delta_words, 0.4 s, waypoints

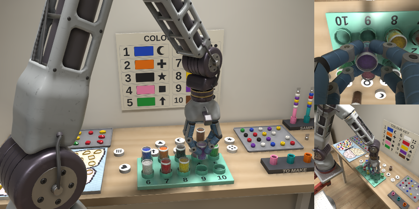R 115 444 727, 3 100 0, -100 3 -7, 6, tips 19 -11 146, 18 11 146, -18 11 146, -18 -9 146. Camera 537, -1 39 92, 100 3 0

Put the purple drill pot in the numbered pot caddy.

R down 13 near 10 tipaway 0 close 6t500502500i500497499m500497499r500504499
